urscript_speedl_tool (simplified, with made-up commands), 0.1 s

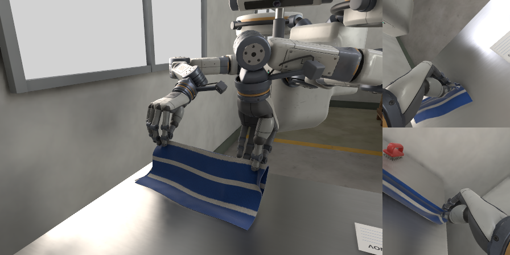R -73 224 622, -21 91 -35, -51 -41 -75, 0, tips 16 41 125, 23 52 126, 3 49 126, -13 47 121, -27 49 109. L 130 226 480, -21 93 -32, -52 -38 -77, 0, tips 14 -39 125, 20 -50 126, 4 -49 125, -13 -48 122, -27 -49 109. Camera 1220, -1 29 96, 100 2 0

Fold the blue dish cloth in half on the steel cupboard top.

right: speedl(in_tool([-0.002, -0.163, 0.069, 0.28, -0.02, 0.00]), a=5)
right: rq_move(254)
right: set_thumb([0.000, 0.000, 0.000])
right: set_index([0.000, 0.000, 0.000])
right: set_middle([0.000, 0.000, 0.000])
right: set_ring([0.000, 0.000, 0.000])
right: set_little([0.000, 0.000, 0.000])
left: speedl(in_tool([0.000, -0.156, 0.081, 0.11, 0.01, 0.02]), a=5)
left: rq_move(255)
left: set_thumb([0.000, 0.000, 0.000])
left: set_index([0.000, 0.000, 0.000])
left: set_middle([0.000, 0.000, 0.000])
left: set_ring([0.000, 0.000, 0.000])
left: set_little([0.000, 0.000, 0.000])
